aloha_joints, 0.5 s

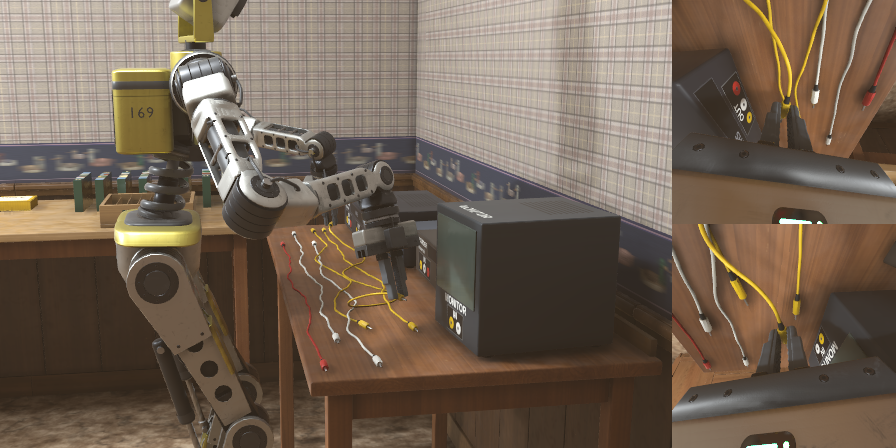R joints 15 53 -33 116 -146 98 -68, 376 -339 75, 15 -28 -95, 95 30 7, 10. L joints 26 64 -48 115 -136 86 -66, 377 348 72, 16 23 -96, -93 35 -7, 11. Torso joints 426. Base. Camera 9 -1716 489, 18 96 -20, 98 -18 -1
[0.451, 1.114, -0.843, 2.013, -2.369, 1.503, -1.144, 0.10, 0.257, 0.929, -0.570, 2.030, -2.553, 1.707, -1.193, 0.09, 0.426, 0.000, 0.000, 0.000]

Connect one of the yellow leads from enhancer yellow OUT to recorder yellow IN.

[0.501, 1.004, -0.931, 2.104, -2.459, 1.498, -1.327, 0.00, 0.480, 0.772, -0.882, 2.064, -2.612, 1.693, -1.303, 0.00, 0.427, 0.000, 0.000, 0.000]
